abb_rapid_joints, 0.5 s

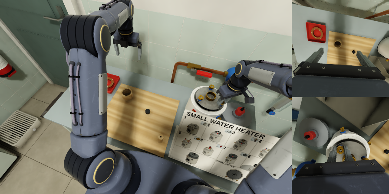R joints -6 41 -5 86 -20 55 158, 532 -204 202, 0 0 -100, -59 81 0, 24. L joints -8 41 -26 61 -3 77 -7, 582 315 312, 0 0 -100, 7 -100 0, 110. Torso joints 588. Base. Head 20 56. Camera 41 24 810, 53 19 -83, 34 -94 0
T_ROB_R: MoveAbsJ [-6.0,41.3,-5.3,86.4,-20.3,54.9,157.8], vmax, fine, tool0;
T_ROB_R: g_MoveTo 23.5;
T_ROB_L: MoveAbsJ [-8.2,41.4,-25.9,60.8,-3.1,76.8,-6.5], vmax, fine, tool0;
T_ROB_L: g_MoveTo 110.0;
Set_torso [588.2];
Set_base [0.0,0.0,0.0];
Set_head [19.8,55.6];

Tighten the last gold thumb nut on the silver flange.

T_ROB_R: MoveAbsJ [-6.2,41.3,-5.5,86.3,-20.1,55.0,158.6], vmax, fine, tool0;
T_ROB_R: g_MoveTo 36.4;
Set_base [0.1,0.1,0.0];
Set_head [19.6,55.6];
